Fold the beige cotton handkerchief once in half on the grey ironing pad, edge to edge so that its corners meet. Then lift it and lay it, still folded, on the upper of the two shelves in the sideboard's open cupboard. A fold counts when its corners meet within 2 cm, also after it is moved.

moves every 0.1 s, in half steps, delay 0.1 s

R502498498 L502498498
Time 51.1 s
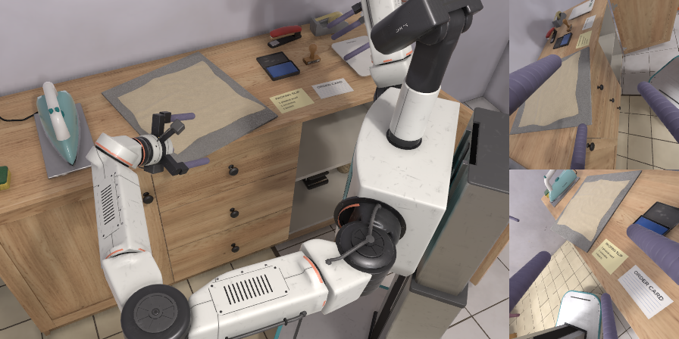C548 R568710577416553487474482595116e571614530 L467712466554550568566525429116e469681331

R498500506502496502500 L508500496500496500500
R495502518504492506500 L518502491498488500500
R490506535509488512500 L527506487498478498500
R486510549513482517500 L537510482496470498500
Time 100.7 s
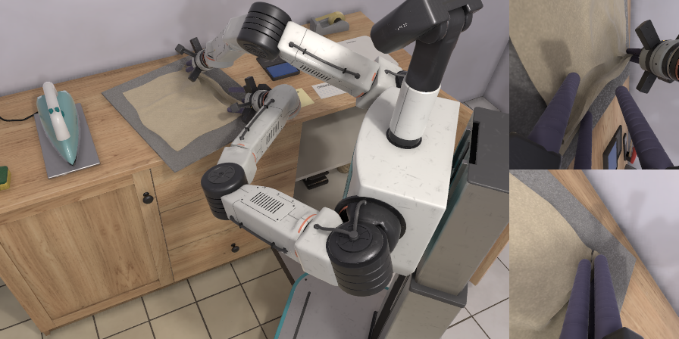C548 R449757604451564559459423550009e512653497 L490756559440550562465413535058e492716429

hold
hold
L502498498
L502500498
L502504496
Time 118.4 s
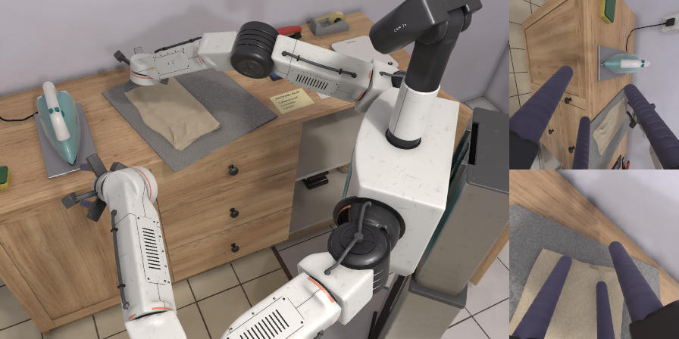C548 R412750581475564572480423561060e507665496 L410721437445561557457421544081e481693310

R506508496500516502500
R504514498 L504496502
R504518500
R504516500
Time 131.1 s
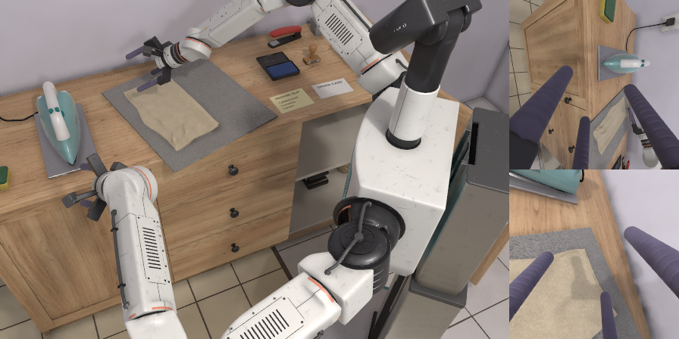C548 R412740572418556515448418522109e539644538 L410721437445561557457421544081e481694310

R515498481505470514503e547548566
R513500483505472512500e524538539
R511502481504472508500e505524516
R511504479504470508500
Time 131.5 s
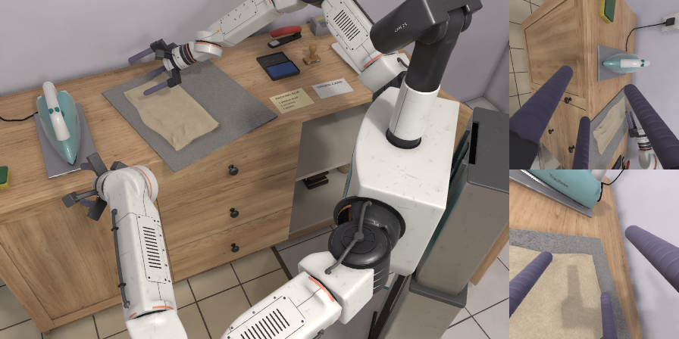C548 R415740567412547495453412505112e549651551 L411721437445561557457421544081e481694310

R511504481504468508500
R511504483504466506500
R507502482504466504500
R505502484502466502500
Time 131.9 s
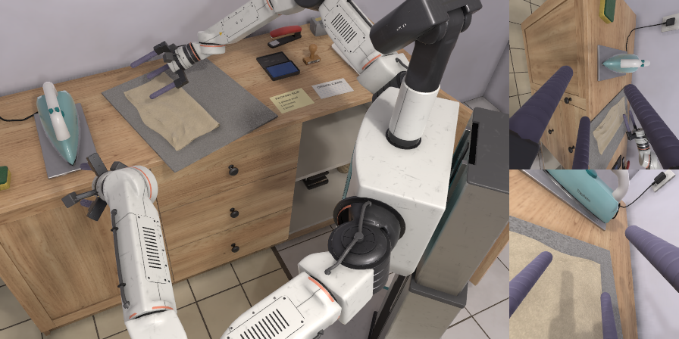C548 R417741563413543475458410491112e548655552 L410721437445561557457421544081e481694310

R503500486502466500500
R505500486504466498500
R503500486504468500500
R504500490502474500500
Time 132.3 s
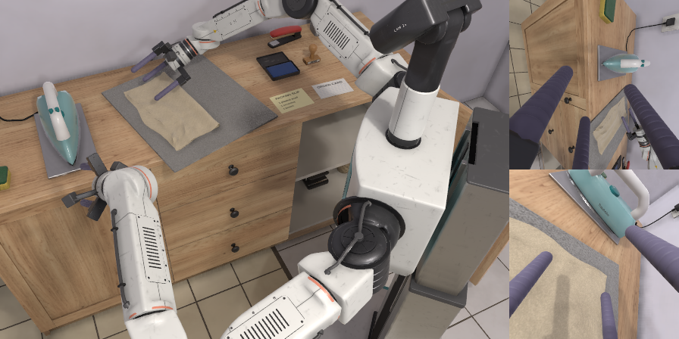C548 R417742561422544457461410480112e542660550 L410721437445561556457421544081e481694310

R504498492500482500500
R504496494500490500500
hold
R502496498
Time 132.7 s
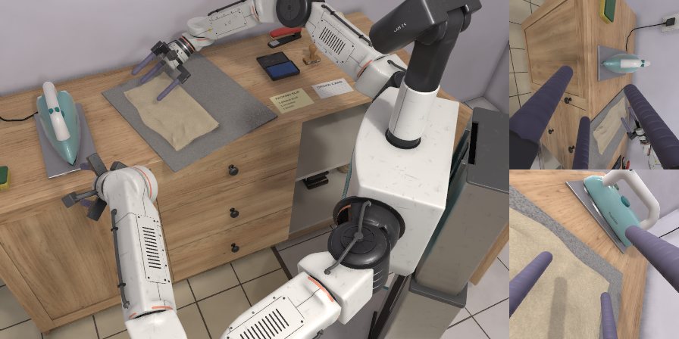C548 R418743559429545446464411473112e538666549 L410721437445561557457421544081e481694310

hold
hold
hold
hold
R502496498
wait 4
Re502516508
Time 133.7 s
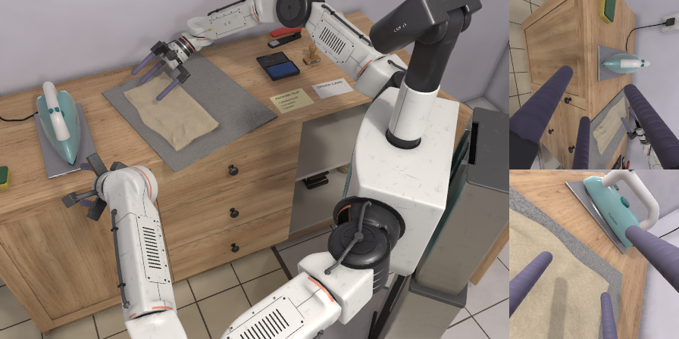C548 R418742559429545446464411473112e538666549 L410721437445561557457421544081e481694310

Re509522516
R502498500e513522515
Re511524516
Re509524514
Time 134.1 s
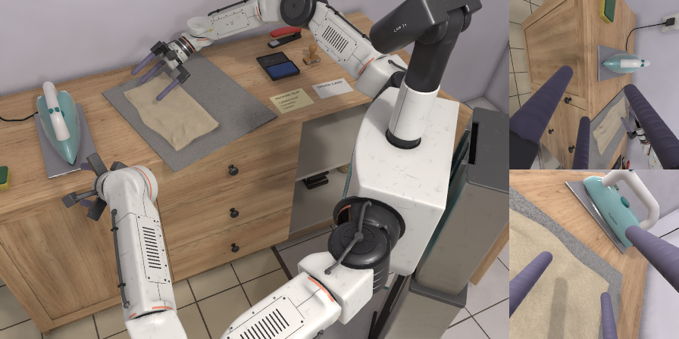C548 R417742559429545446464411473112e541668552 L410721437445561557457421544081e481694310

Re509526514
Re509524512
Re509526512
Re509528512
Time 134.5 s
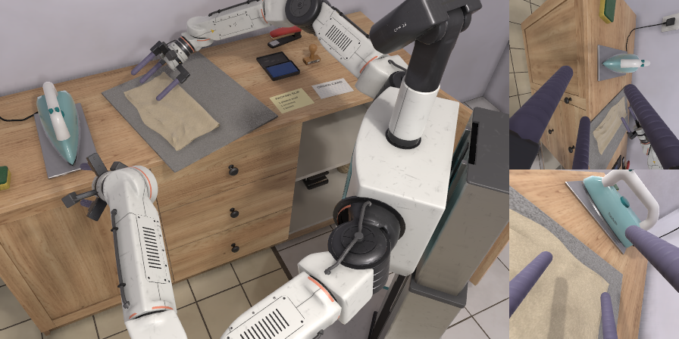C548 R417742559429545446464411473112e544672555 L410721437445561557457421544081e481694310

Re504528510
Re504526508
Re504528508
Re506528508
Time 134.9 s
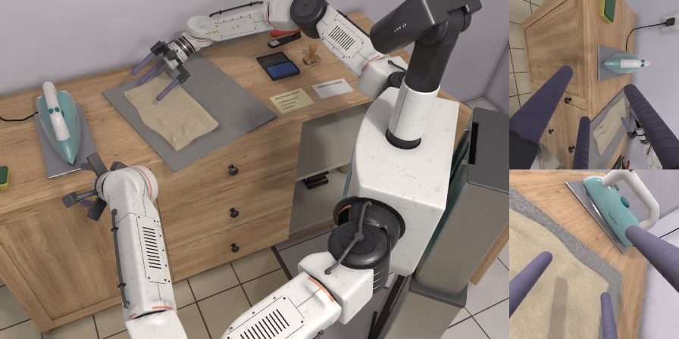C548 R417742559429545446464411473112e548677558 L410721437445561557457421544081e481694310

Re504526506
Re502526504
Re500530504
Re502530504
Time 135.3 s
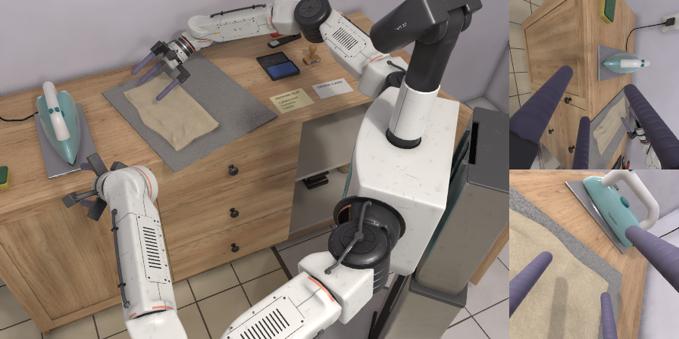C548 R417742559429545446464411473112e550681560 L410721437445561557457421544081e481694310

Re502524502
Re498526498
Re498528498
Re500532498
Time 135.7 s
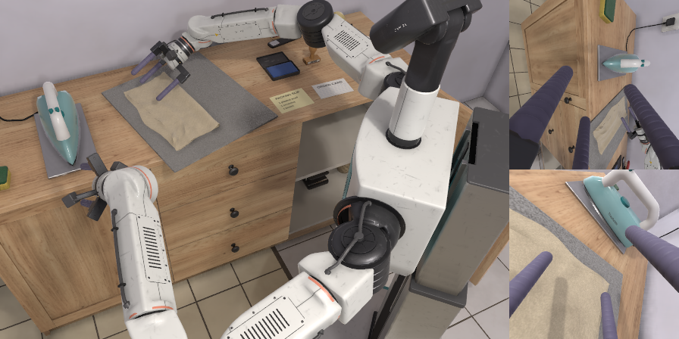C548 R417742559429545446464411473112e552686562 L410721437445561557457421544081e481694310

Re502542502
R504500500500500500500e500536500
Re498524496
Re496526496 Le496502504
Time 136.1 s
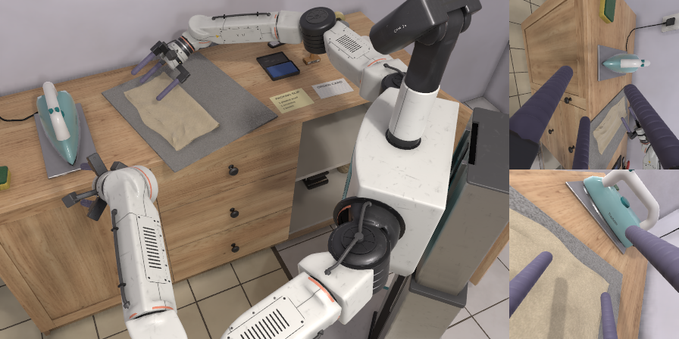C548 R418743559429545446464411473112e554692563 L411721437445561556457421544081e481694310

Re496528496
Re494530496
Re498528494
Re494526494
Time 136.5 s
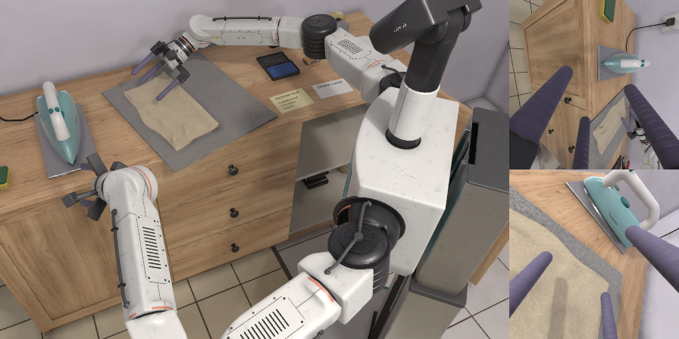C548 R417742559429545446464411473112e555697563 L410721437445561557457421544081e481694310

Re496528492
Re494526492
Re492524492
Re492528490
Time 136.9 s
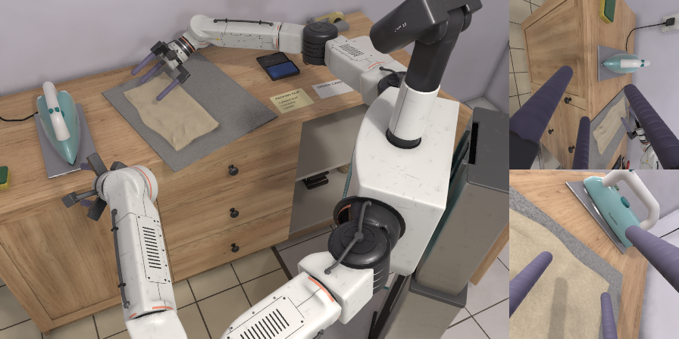C548 R418742559429545446464411473112e556702562 L410721437445561557457421544081e481694310

Re493532488
Re491528488
R502498498
hold
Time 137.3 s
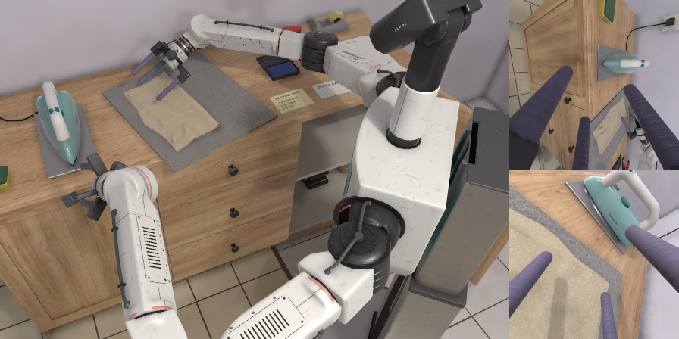C548 R418743559429545446464411473112e556708561 L410721437445561557457421544081e481694310

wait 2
R502500498
R500504498
R500508498
R502508498
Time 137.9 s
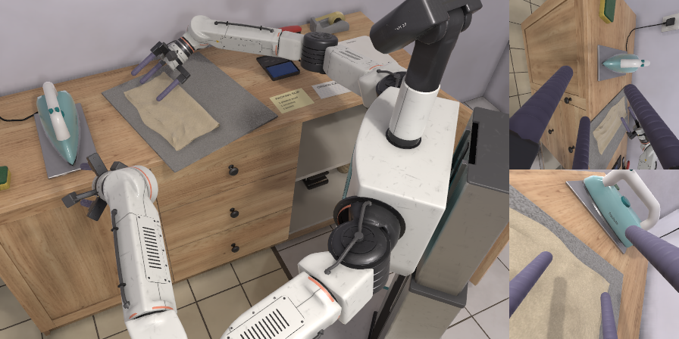C548 R417743559429545446464411473112e556709560 L410721437445561557457421544081e481694310

R502508498
R500508498
R500508498
R500510500
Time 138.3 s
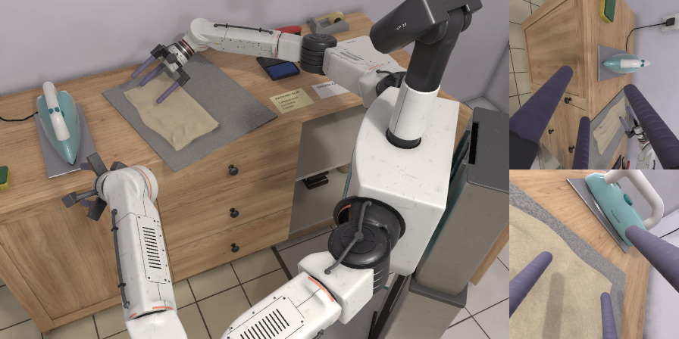C548 R417746559429545446464411473112e555710560 L410721437445561557457421544081e481694310

R500510500502502500500e492512492
R502508498
R502506496
R500508498
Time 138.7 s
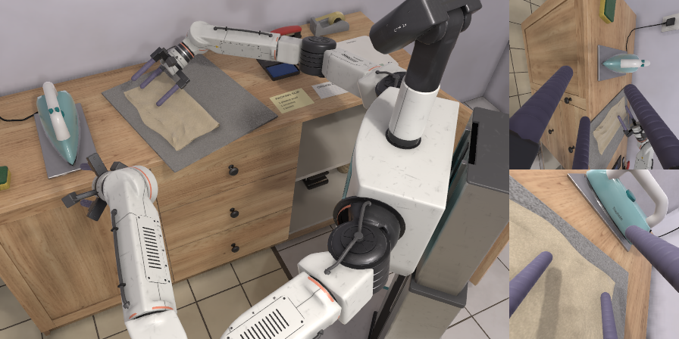C548 R417748559429546446464411473112e555712559 L410721437445561556457421544081e481694310

R500510498
R502508498
R502508500
R502508500
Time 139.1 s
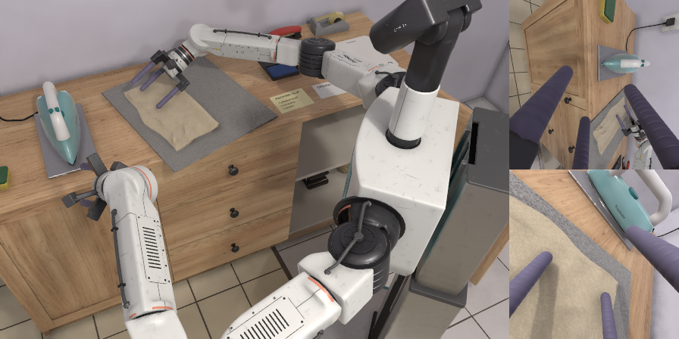C548 R416751559429546447464411473112e554712559 L410721437445561557457421544081e481694310

R502508498
R502508498
R502508500
R502498498
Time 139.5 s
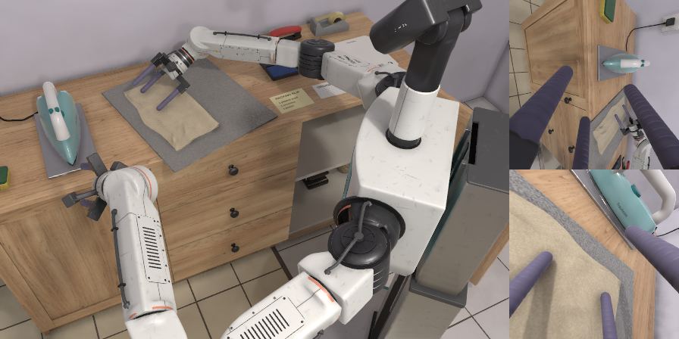C548 R416753559429545447464411473111e554713558 L410721437445561557457421544081e481694310

hold
hold
hold
hold
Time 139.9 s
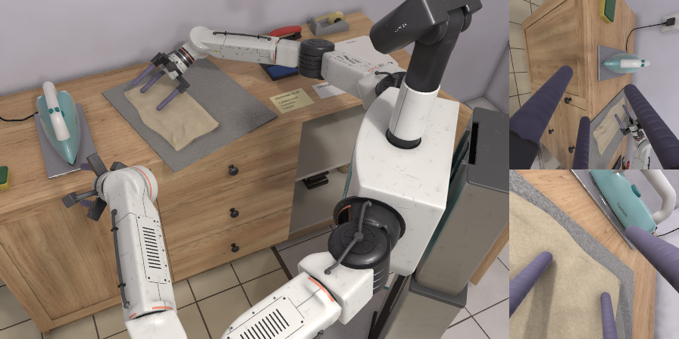C548 R416753559429545447464411473111e554713558 L410721437445561557457421544081e481694310

R502498500
hold
R502500500
R502506500
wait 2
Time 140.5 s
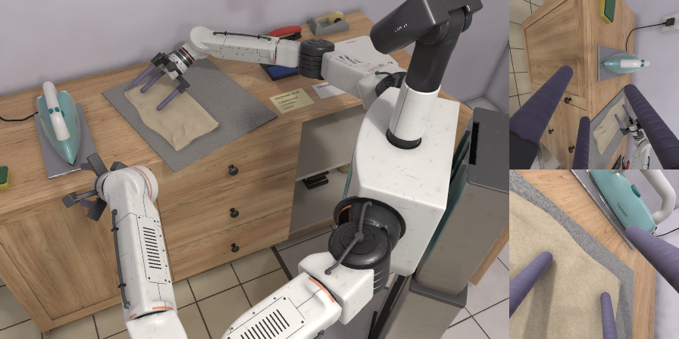C548 R416753559429545446464411473111e554713558 L411721437445561557457421544081e481694310

hold
hold
R504508500500500500495
R504510500500500500489
R504512500
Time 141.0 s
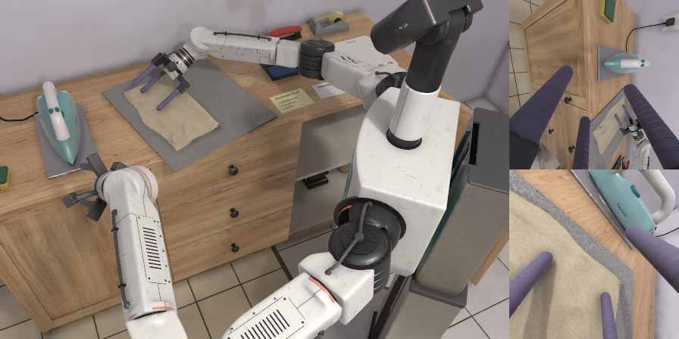C548 R416753559428545446464411473109e554713558 L411721437445561557457421544081e481694310

R504508500502498498493
R504510500
R502508498500500500494
R504508500
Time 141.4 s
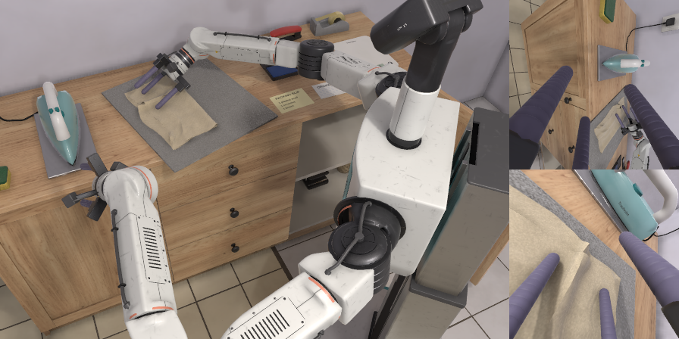C548 R417754559429546446464411472088e553713558 L410721437445561557457421544081e481694310

R504508500500500500493
R504510500
R504508498502500498494
hold
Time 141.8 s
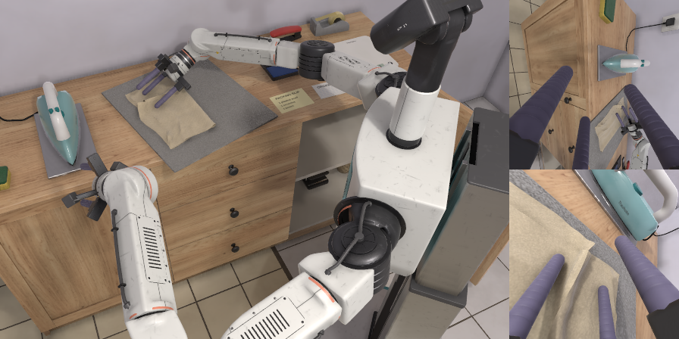C548 R417755559429545446464411473075e554714558 L410721437445561557457421544081e481694310

R504508500500500500493
R504510500
R504508500500500500494
R504510500502500498500
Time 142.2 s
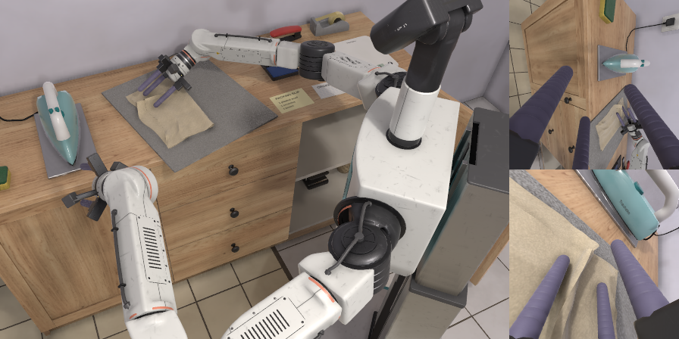C548 R417755560429545446464411473061e554714558 L410721437445561557457421544081e481694310

R504508500502500498493
R504510500
R504508500500500500494
hold
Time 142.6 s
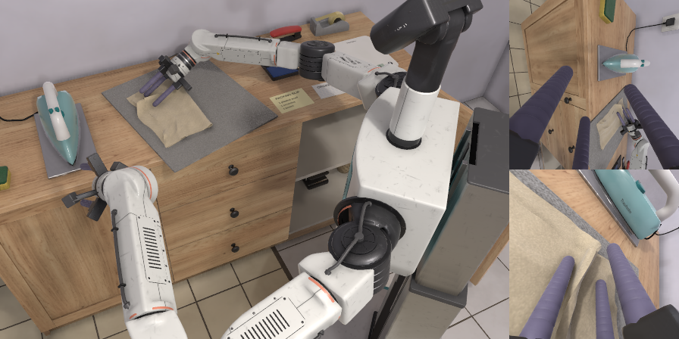C548 R418756560429545446464411473053e554714558 L410721437445561557457421544081e481694310

R504508500502500500493
R504510500
R504508500500500498494
R504510502
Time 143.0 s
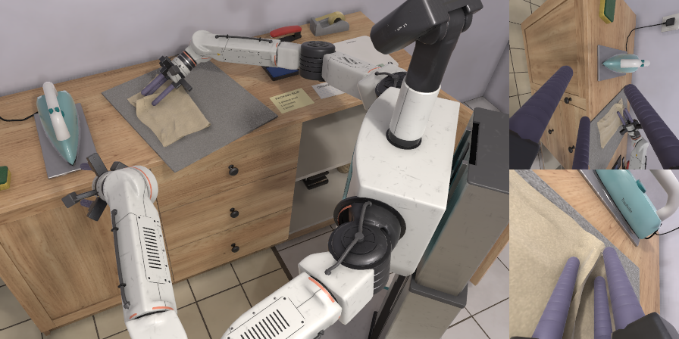C548 R418757560429545446464411473040e555715558 L410721437445561557457421544081e481694310

R504508502502500500492
hold
R504508500500500498494
hold
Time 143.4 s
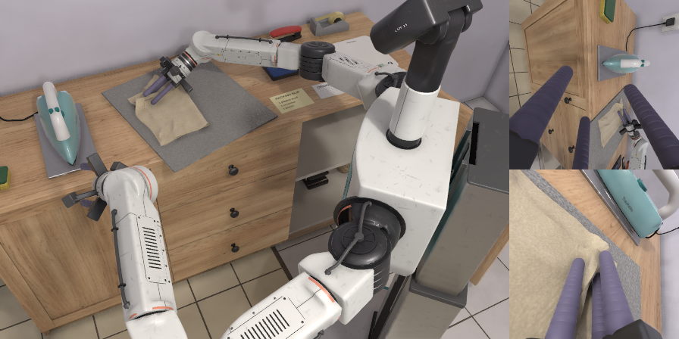C548 R418757560429545446464411472026e555715558 L410721437445561557457421544081e481694310

R504508500502500500494
hold
R504508500500500500493
R504508500500500498493
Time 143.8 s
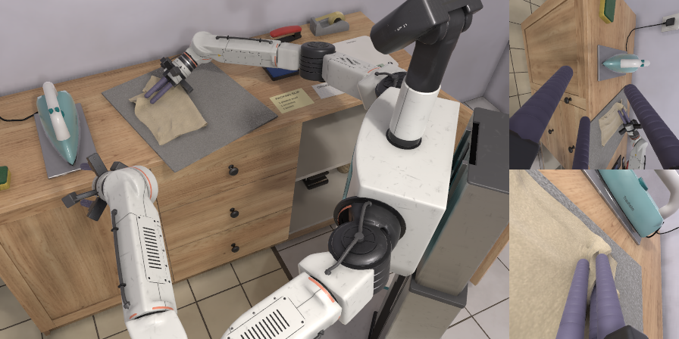C548 R419758560429545446464411472010e555715558 L411721437445561557457421544081e481694310

R504508500
hold
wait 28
R504498500
R504488500
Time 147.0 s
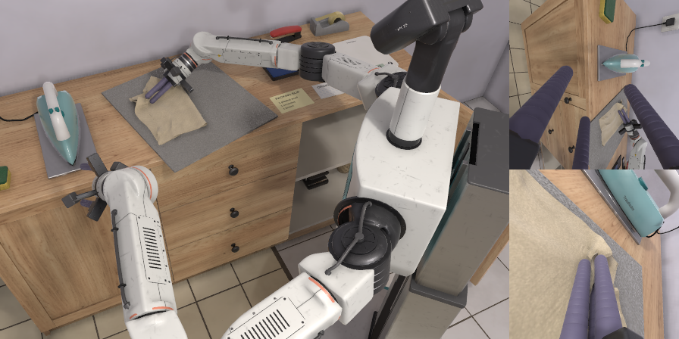C548 R419758560429545446464411473009e555715558 L410721437445561557457421544081e481694310

R504478498
R508470494
R513464487500498500500
R519460481e519494511
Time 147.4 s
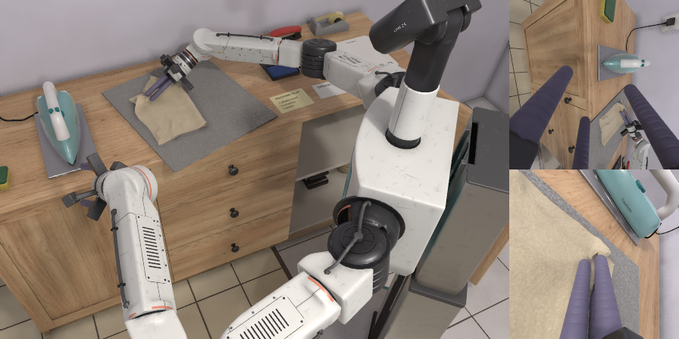C548 R419756560429546446463411473009e557713560 L410721438445561557457421544081e481694310

R523458479500498500500
R525458477498498500500
R525456477498496500500
R525458475
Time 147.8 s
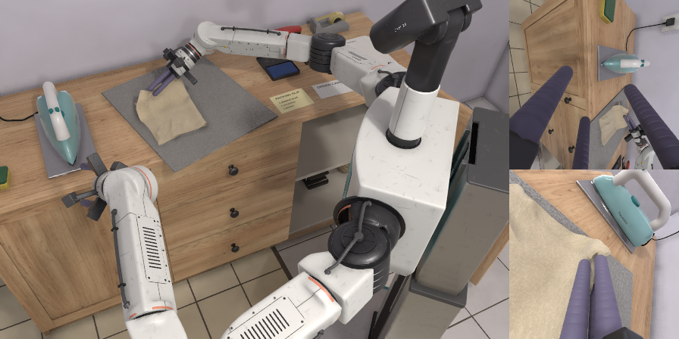C548 R424746556430546445464411473009e563710564 L410721437445561557457421544081e481694310

R525458475
R525458477498496500500
R523462479
R517470483
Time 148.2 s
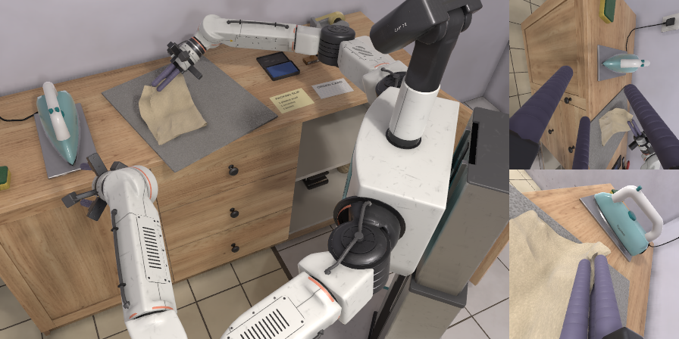C548 R429737551431545444464411472009e570706567 L410721437445561557457421544081e481694310

R512484489500498500500
Re494510496
hold
hold
